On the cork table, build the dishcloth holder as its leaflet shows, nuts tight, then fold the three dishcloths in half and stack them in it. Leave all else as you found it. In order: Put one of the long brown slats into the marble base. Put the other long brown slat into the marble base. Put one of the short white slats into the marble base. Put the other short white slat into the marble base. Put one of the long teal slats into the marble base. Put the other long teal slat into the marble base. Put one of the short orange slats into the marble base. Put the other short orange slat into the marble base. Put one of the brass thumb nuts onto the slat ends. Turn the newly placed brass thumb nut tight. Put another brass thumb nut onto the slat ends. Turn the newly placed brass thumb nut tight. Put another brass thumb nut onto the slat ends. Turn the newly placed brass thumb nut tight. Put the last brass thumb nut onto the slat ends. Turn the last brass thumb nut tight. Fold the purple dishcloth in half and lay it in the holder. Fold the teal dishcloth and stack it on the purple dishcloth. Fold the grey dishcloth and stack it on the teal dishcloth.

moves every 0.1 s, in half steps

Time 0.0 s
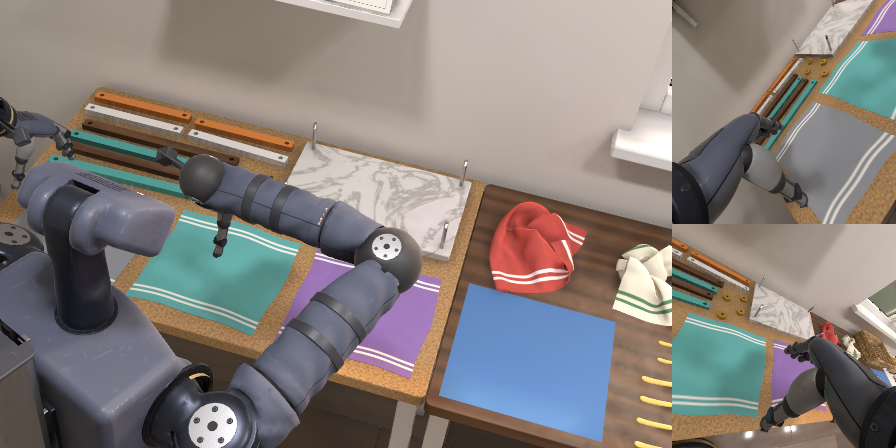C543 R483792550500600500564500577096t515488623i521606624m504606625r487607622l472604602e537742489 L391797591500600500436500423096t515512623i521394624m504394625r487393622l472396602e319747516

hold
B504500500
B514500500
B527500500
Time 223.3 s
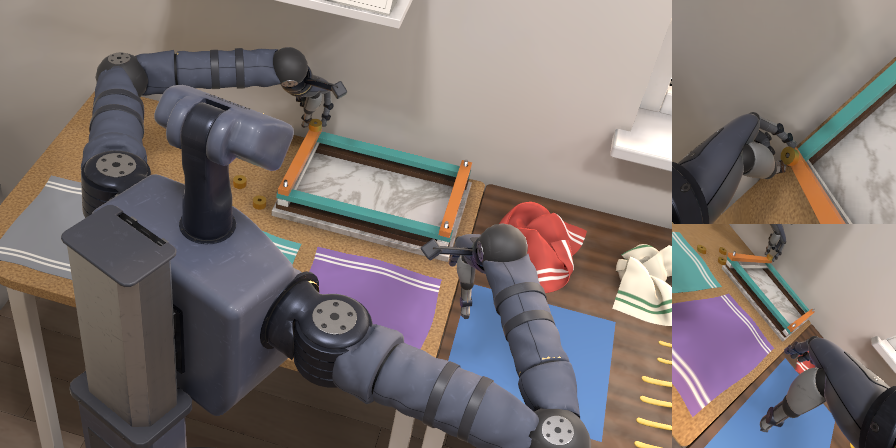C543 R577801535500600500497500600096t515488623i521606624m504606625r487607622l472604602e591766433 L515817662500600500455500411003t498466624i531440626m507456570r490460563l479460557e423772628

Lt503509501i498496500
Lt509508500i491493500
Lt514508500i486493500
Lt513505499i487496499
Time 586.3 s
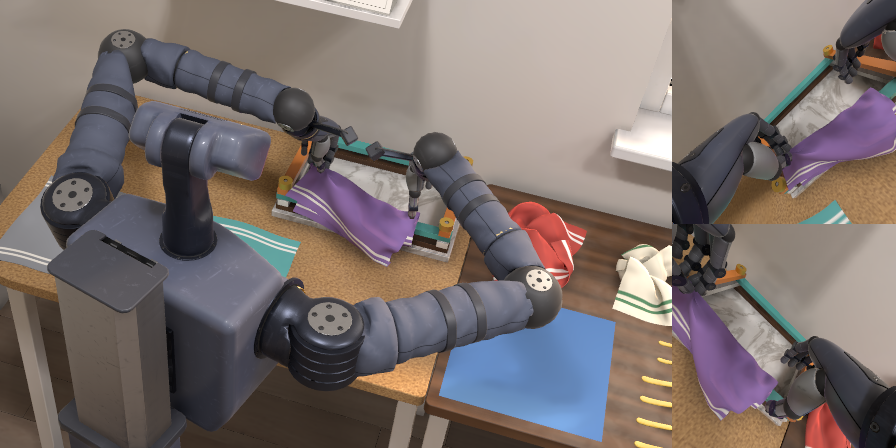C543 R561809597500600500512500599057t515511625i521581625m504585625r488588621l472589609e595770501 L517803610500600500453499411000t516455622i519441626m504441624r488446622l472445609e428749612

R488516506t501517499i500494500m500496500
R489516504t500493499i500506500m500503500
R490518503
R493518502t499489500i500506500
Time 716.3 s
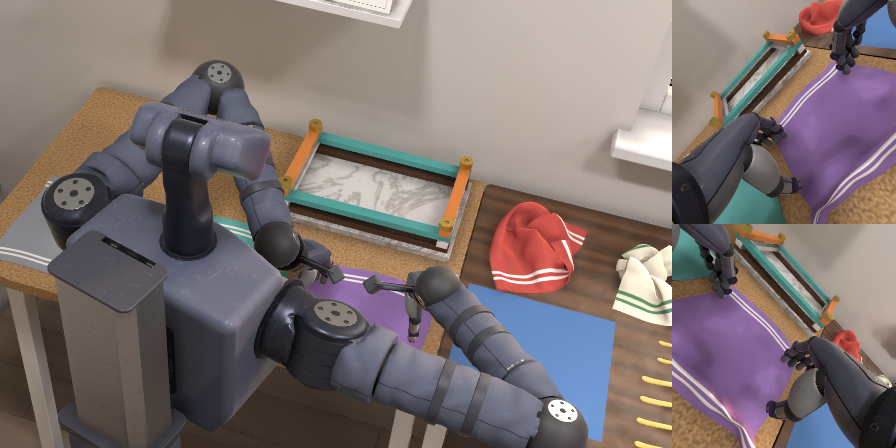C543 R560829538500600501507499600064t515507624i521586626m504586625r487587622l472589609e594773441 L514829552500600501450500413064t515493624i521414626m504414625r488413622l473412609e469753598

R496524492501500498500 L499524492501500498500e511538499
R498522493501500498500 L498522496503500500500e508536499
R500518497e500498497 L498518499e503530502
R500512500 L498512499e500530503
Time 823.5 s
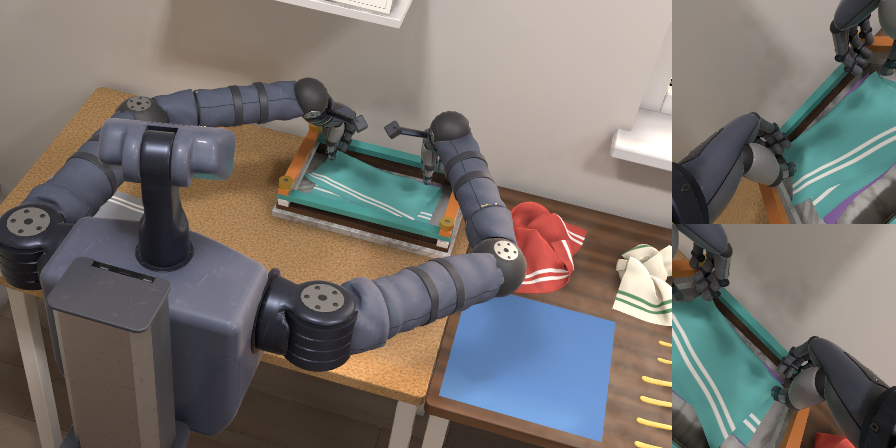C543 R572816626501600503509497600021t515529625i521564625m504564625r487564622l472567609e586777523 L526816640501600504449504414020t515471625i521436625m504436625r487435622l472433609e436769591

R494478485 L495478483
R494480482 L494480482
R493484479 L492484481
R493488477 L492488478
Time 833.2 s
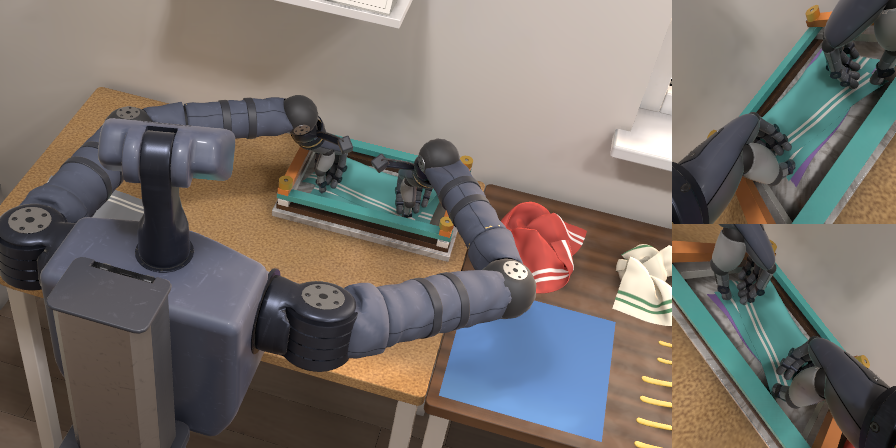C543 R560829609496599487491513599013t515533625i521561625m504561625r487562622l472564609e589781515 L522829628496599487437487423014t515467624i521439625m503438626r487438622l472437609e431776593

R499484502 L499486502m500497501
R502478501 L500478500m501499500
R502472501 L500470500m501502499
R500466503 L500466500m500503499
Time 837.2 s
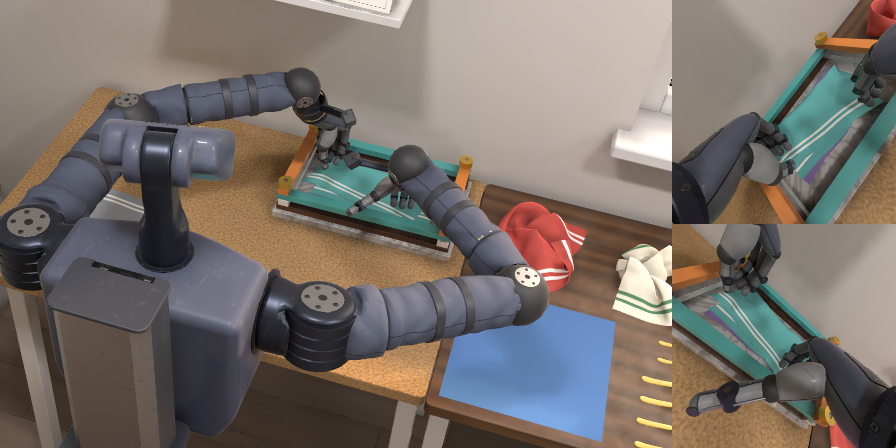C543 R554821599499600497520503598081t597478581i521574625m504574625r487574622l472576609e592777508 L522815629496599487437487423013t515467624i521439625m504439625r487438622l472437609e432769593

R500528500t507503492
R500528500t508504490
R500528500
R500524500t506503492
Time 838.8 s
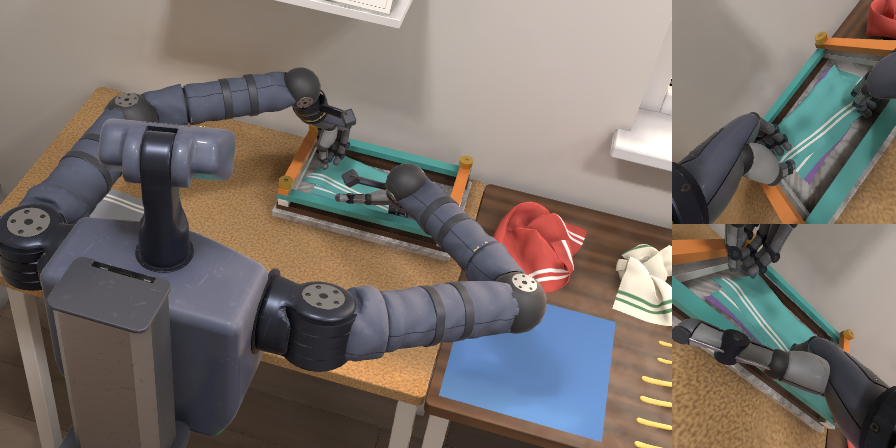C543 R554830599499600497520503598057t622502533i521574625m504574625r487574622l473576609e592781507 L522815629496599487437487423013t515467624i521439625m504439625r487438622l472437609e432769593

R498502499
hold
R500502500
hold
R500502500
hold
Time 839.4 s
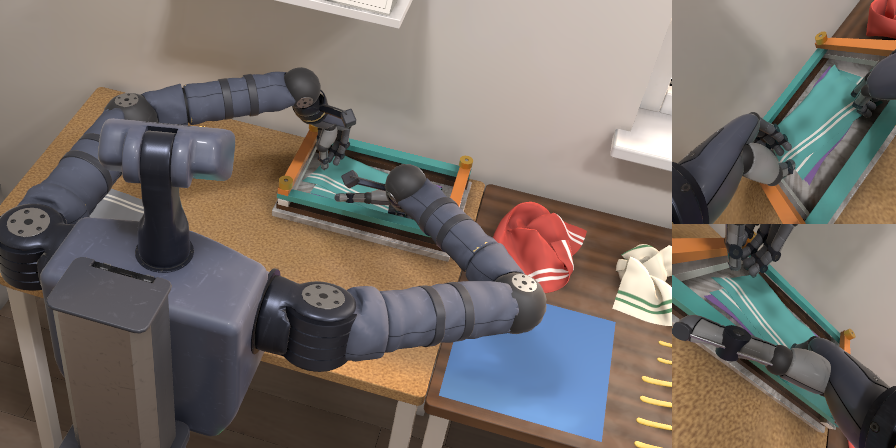C543 R554831599499600497520503598057t622502532i521574625m504574625r487574622l473576609e592781507 L522815629496599487437487423013t515467624i521439625m504439625r487438622l472437609e432769593

R498502499
hold
R500502500
R500504500
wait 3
R503502500
R507502498
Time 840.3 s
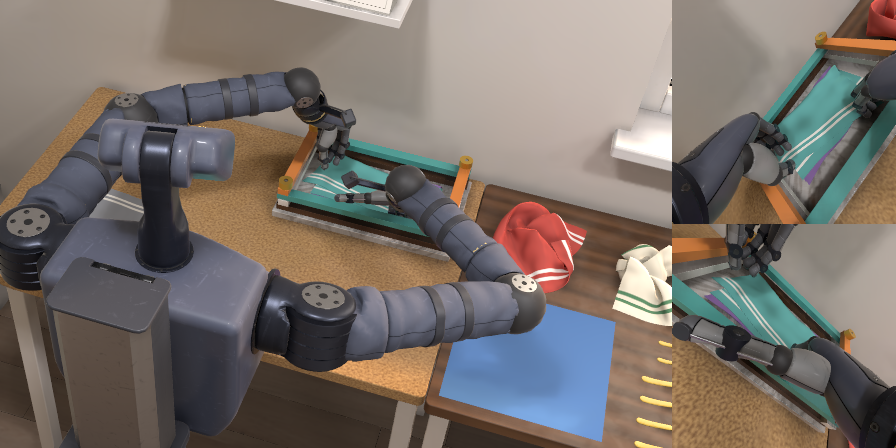C543 R554831599499600497520503598057t622502532i521574625m504573625r487574622l473576609e592781507 L522815629496599487437487423013t515467624i521439625m504439625r487438622l472437609e432769593

R510502497
R510502497
R508502499
R508502499
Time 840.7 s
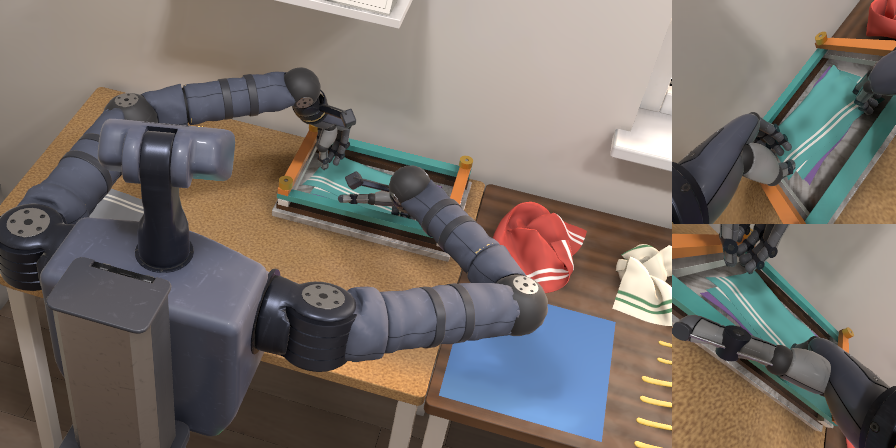C543 R556831599499600497520503598057t622502532i521574625m504573625r487574622l473576609e592781506 L522815629496599487437487423013t515467624i521439625m504439625r487438622l472437609e432769593

R510502497
R510502497
R510502497
R510502497
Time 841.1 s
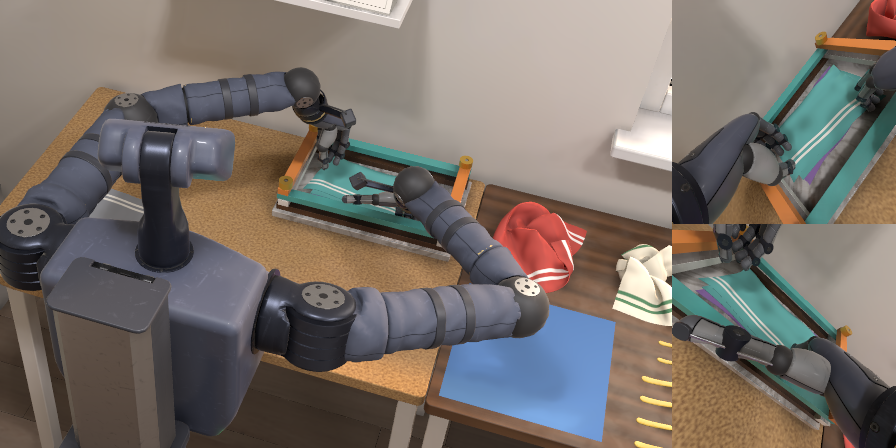C543 R558831599499600497520503598057t622502532i521574625m504573625r487574622l473576609e593780505 L522815629496599487437487423013t515467624i521439625m504439625r487438622l472437609e432769593

R510502497
R508502499
R508502499
R510502497
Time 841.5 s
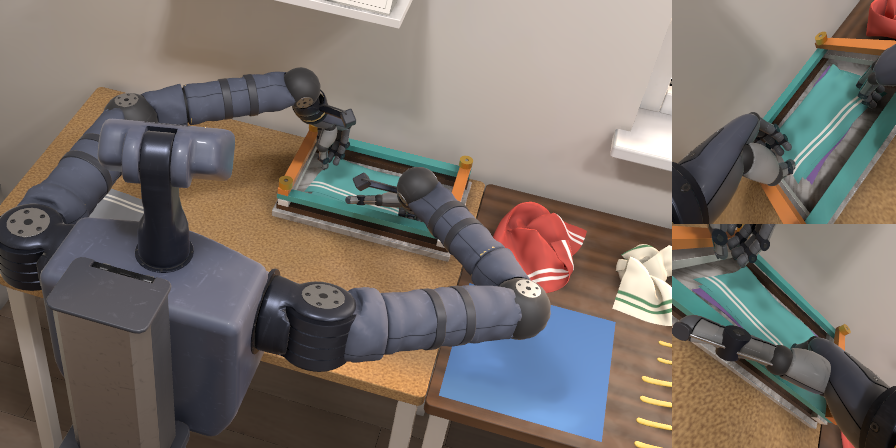C543 R559831598499600497520503598057t622502532i521574625m504573625r487574622l473576609e593780504 L522815629496599487437487423013t515467624i521439625m504439625r487438622l472437609e432769593

R510502497
R510502497
R510502497
R510502497
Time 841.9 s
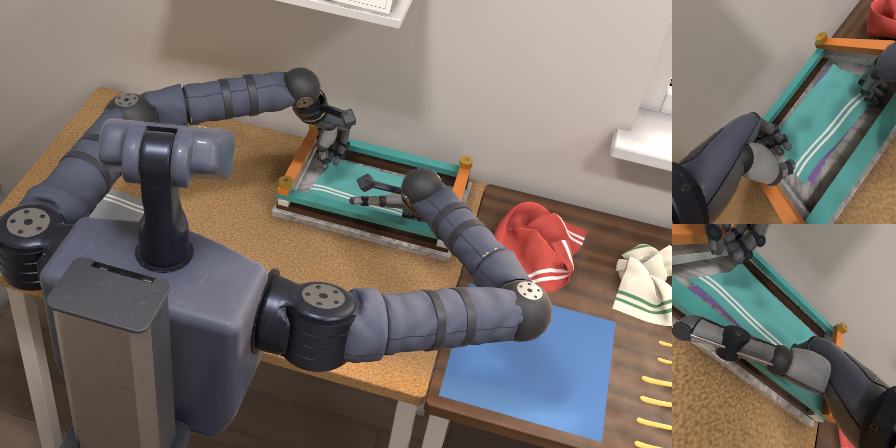C543 R561831598499600497520503598057t622502532i521574625m504573625r487574622l473576609e594780503 L522815629496599487437487423013t515467624i521439625m504439625r487438622l472437609e432769593

R510502497
R508502499
R506502499
hold
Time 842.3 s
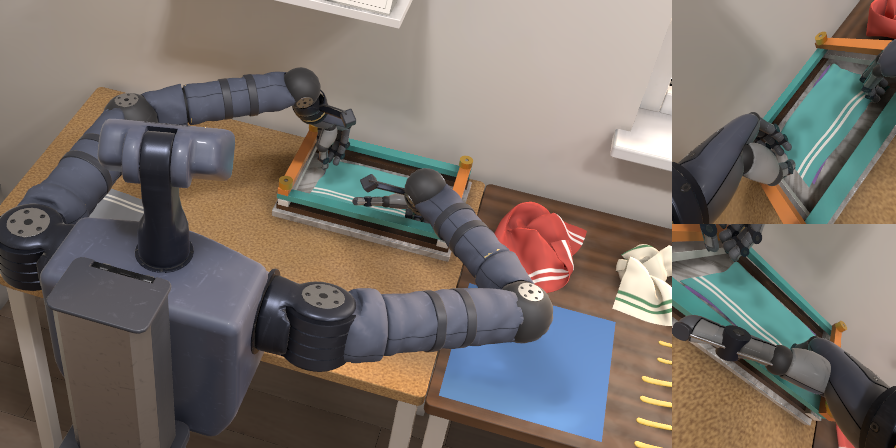C543 R563831598499600497520503598057t622502532i521574625m504573625r487574622l473576609e594780502 L522815629496599487437487423013t515467624i521439625m504439625r487438622l472437609e432769593

hold
R501498498
R501492498
R500484500
R499476502
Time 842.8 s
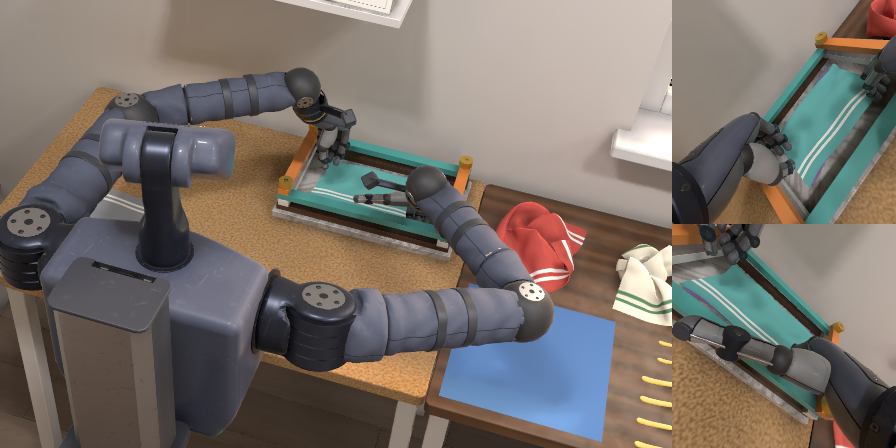C543 R563829598499600497520503598057t622502532i521574625m504574625r487574622l473576609e594779502 L522815629496599487437487423013t515467624i521439625m504439625r487438622l472437609e432769593

R499472502
R499468502
R499466502
R499468502
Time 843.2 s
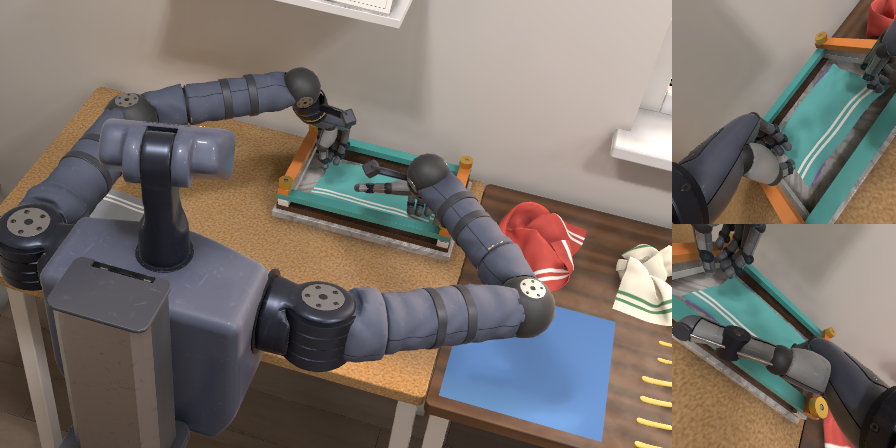C543 R563822598499600497520503598057t622502532i521574625m504574625r487574622l473576609e594777503 L522815629496599487437487423013t515467624i521439625m504439625r487438622l472437609e432769593

R502470504500496500500
R502470507501494498500
R501470508501494498500
R503468510503494500500
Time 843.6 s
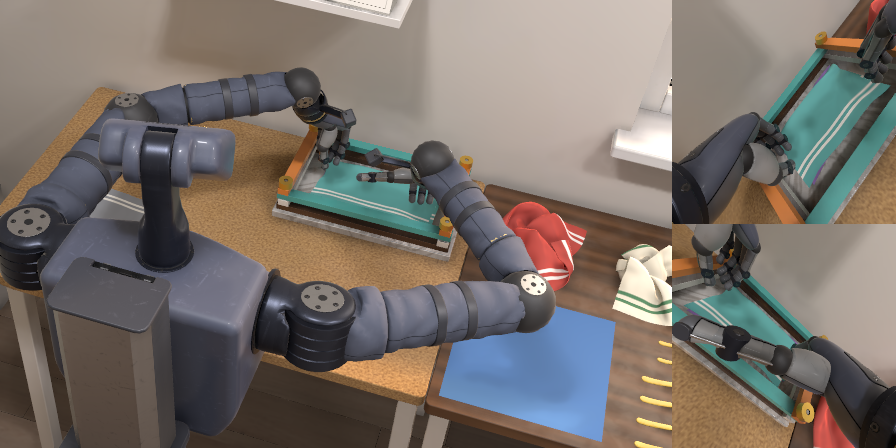C543 R563815600500600498516502599057t622502532i521574625m504574625r487574622l473576609e594775504 L522815629496599487437487423013t515467624i521439625m504439625r487438622l472437609e432769593

R502472507503494500500
R502478507
R501482506500496500500
R500486503
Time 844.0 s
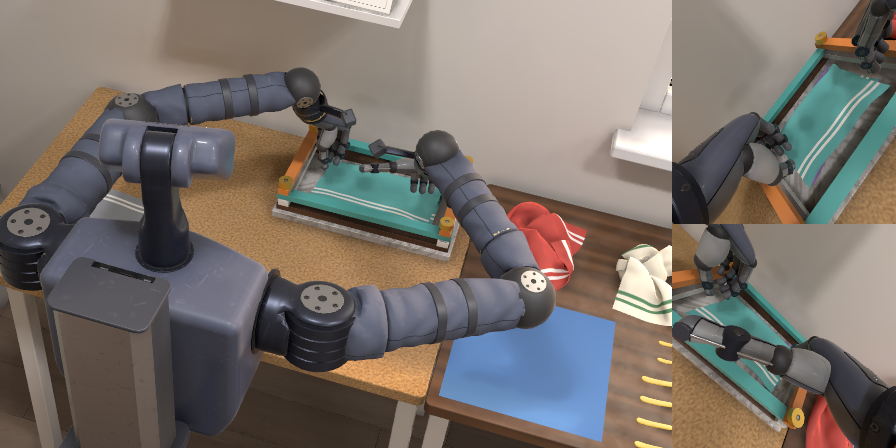C543 R563811601500600499513501599057t622502532i521574625m504574625r487574622l473576609e594774504 L522815629496599487437487423013t515467624i521439625m504439625r487438622l472437609e432769593

hold
R500498500
hold
hold
R499492504501498498500t490489532i500508500m500508500r500508500l499507500 L498490496503498500500t500509500i500491500m500491500r500491500l500491500
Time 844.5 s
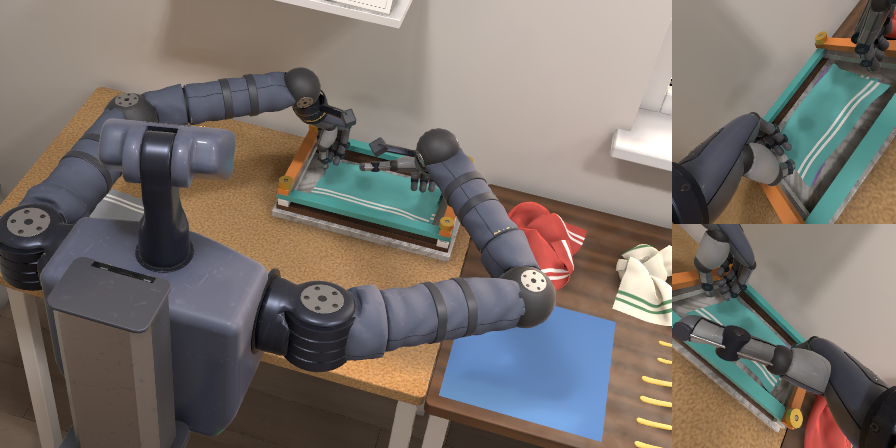C543 R564810601500600499512501599057t622502533i521574625m504574625r487574622l473577609e594774505 L522815629496599487438487423013t515467624i521439625m504439625r487438622l472437609e432769593

R498484509t469485561 L495478493504496498500t500517500i500483500m500485500r500483500l500484500
R491478511503498500500t440488576i500506500m500506500 L493466489506494499500t500519500i500481500m500484500l501484501
R483476512t414503562l500502500 L487460487508492499500m500487500r500488500l501488500
R467482507500498500500t420513535 L474464484508492499500r500494500l500494500
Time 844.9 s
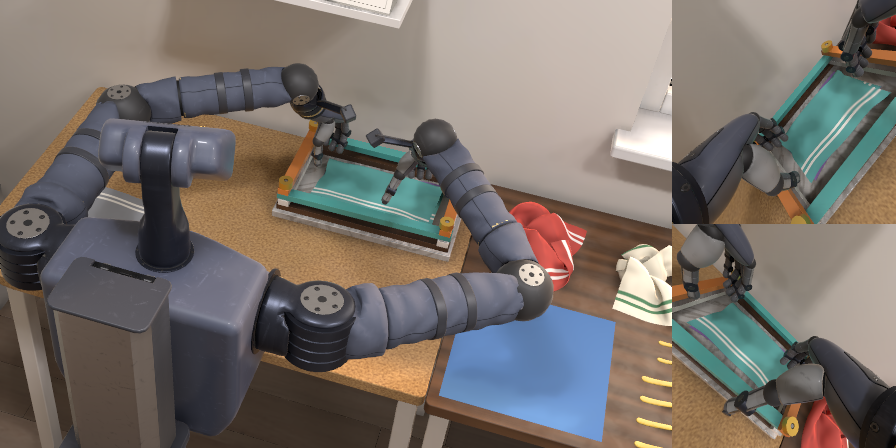C543 R561805604500600500511500599078t550489618i521581625m504581625r487582622l472583609e593773507 L520808626498600492441492419051t515486624i521420625m504421625r487421622l473418610e429765594

R448492502500498500500 L459476488506494499500e451482510
R439496500t478515502 L445486489503496500500e443484511
R437498499t495512500 L436494490501498498500l500499500
R437500499500498500500t499512500 L435498492501498498500
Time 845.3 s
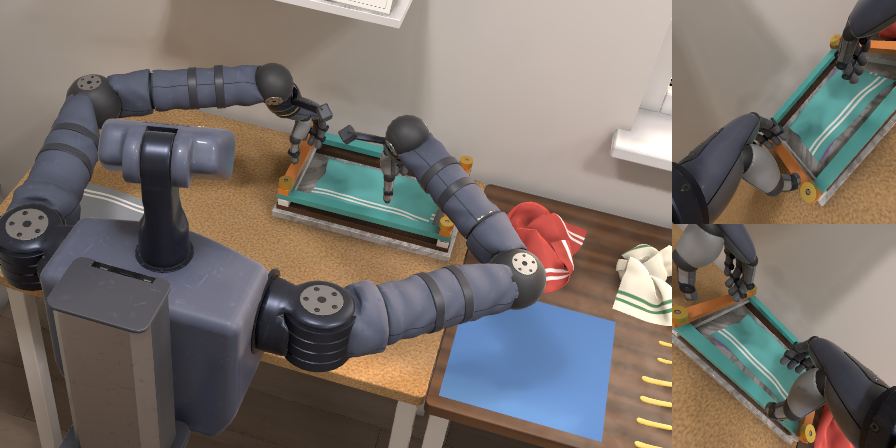C543 R548805603500600500510500600060t515507624i521581625m504581625r487582622l472584609e591772513 L508805624499600495444495417054t515488624i521419625m504419625r487419622l472416609e416762596

R437500499t500503500i500498500m500499500e489490530 L435498492
R437498499t500512500i500493500m500496500e486492530 L435500492502498501500e435500502
R438498497t500503500i500499500m500499500 L435498492e434494499
R436500497503498500500t500501500i500502500m500501500 L435498492
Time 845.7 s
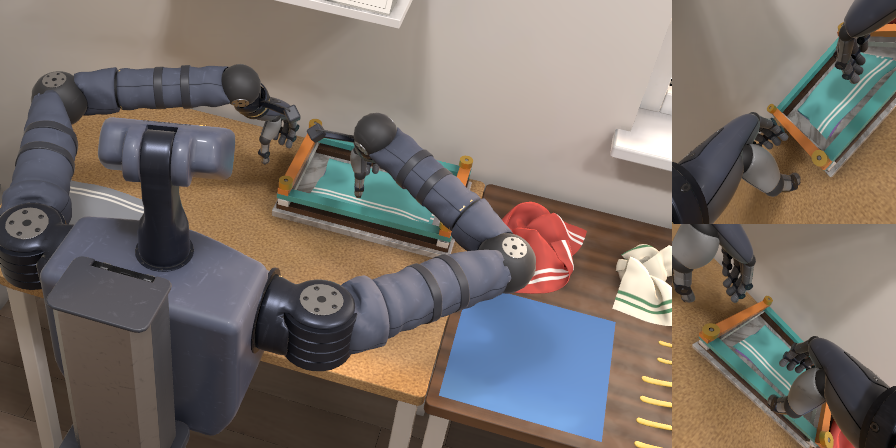C543 R534805603500600501509499600048t515515625i521577625m504579625r487582622l472584609e588771520 L494805622499600496445497417054t515488624i521419625m504419625r487418622l472416609e401762596

R437502499t500497500 L435500489500498500500
R437498499 L436498490503498500500
R438498497 L435500492
R437498499 L435498492502498501500
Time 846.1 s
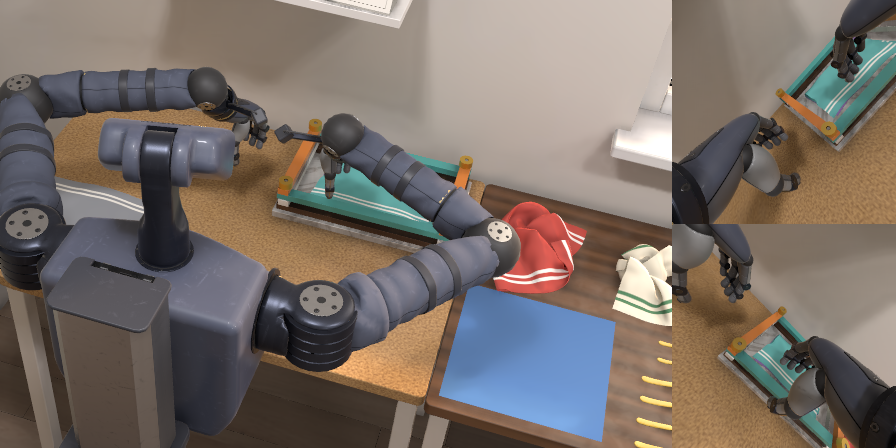C543 R520804602501600502509498600053t515513625i521581625m504581625r487582622l472584609e583771528 L479805620500600498446498416054t515488624i521419625m504419625r487418622l472416609e387763594

R437498499500498500500 L435498492
R437500499 L435498492501498498500e433498478
R437500499 L435498492501498498500
R438498497 L435498492
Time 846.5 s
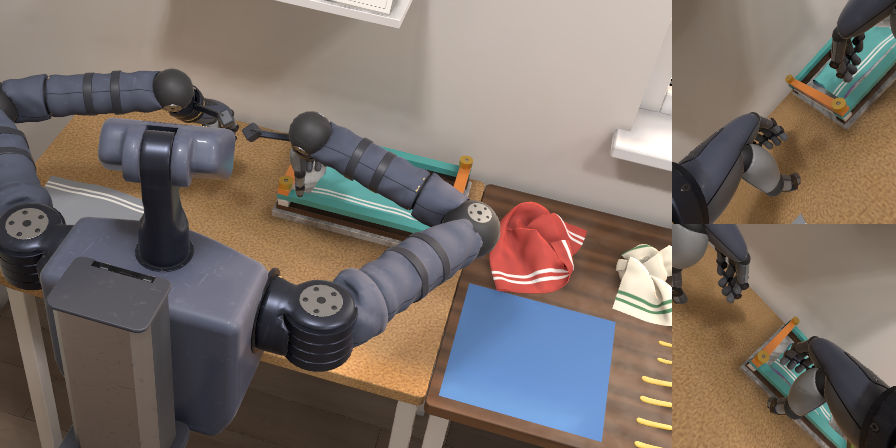C543 R506804602501600502508498600053t515513625i521581625m504581625r487582622l472584609e576770537 L465804618500600499447500415054t515488624i521419625m504419625r487418622l472416609e373763589

R438498497 L436498490502498501500
R438500497500498500500 L436498490503498500500
R438502497 L435498492
R437504496 L435500492
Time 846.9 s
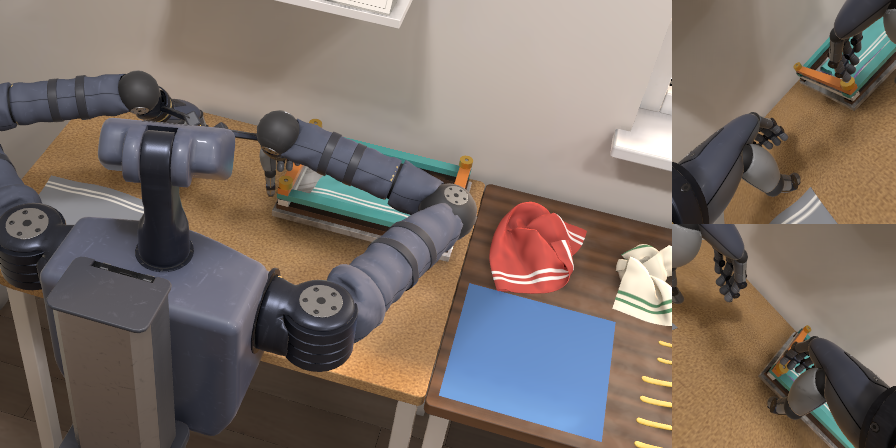C543 R493804601501600502507498600053t515513625i521581625m504581625r487582622l472584609e567770545 L451804616501600501448501415054t515488624i521419625m504419625r487418622l472416609e360765582

R438506494 L436504490500498500500
R439508493 L435506492
R439508493 L435508492
R439508493 L435508492
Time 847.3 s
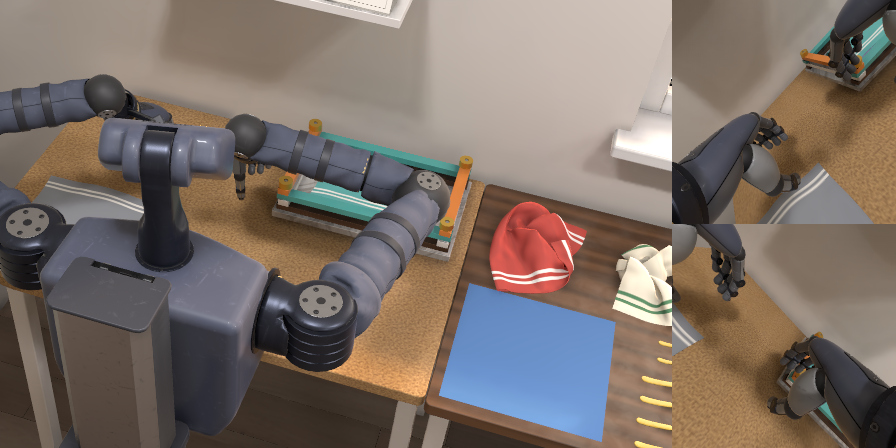C543 R479806600501600502507498600053t515513625i521581625m504581625r487582622l472584609e557769553 L436805614501600501449502414054t515488624i521419625m504419625r487418622l472416609e347767572

R439508493 L437510493
R439508493 L438510491
R439508493 L436510490
R438508491 L435508492
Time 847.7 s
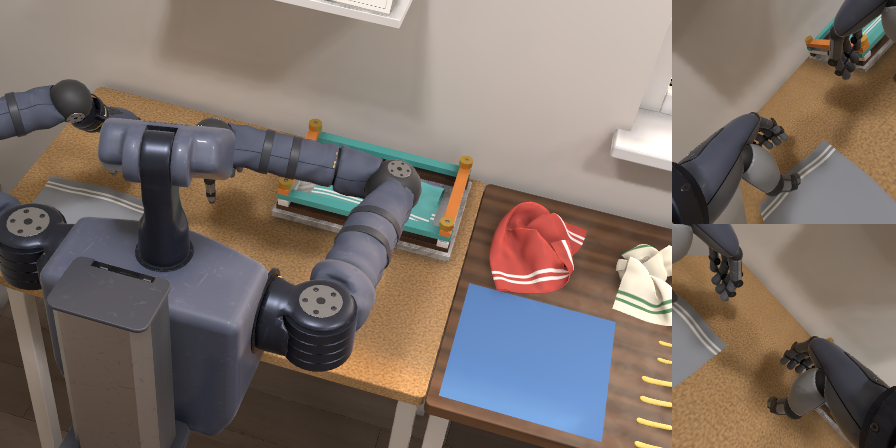C543 R466808598501600502507498600053t515513625i521581625m504581625r487582622l472584609e545769558 L422808612501600501449501414054t515488624i521419625m504419625r487418622l472416609e337768559

R438508491 L437508493
R439508493 L437508493
R439508493 L437508493
R441508491 L435508492
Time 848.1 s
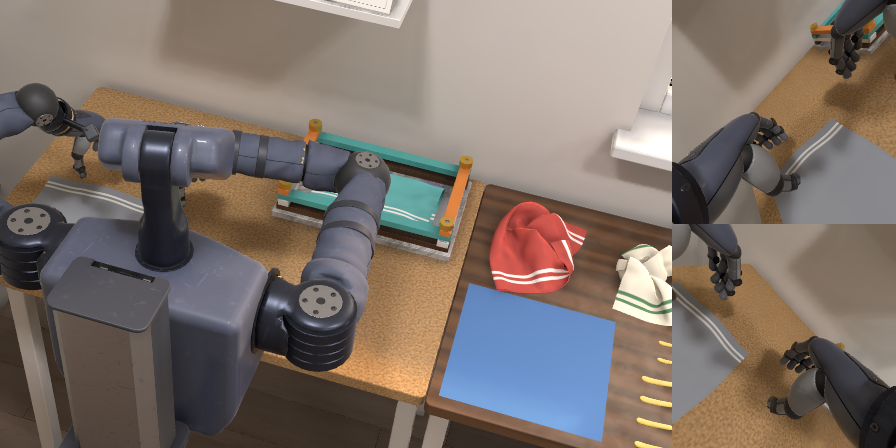C543 R452810596501600502507498600053t515513625i521581625m504581625r487582622l472584609e532769562 L408809611501600501449501414054t515488624i521419625m504419625r487418622l472416609e330769545

R441508491 L435510492
R439508493 L437510493
R439510493 L438510491e484504444
R445516489 L440514488e485506442
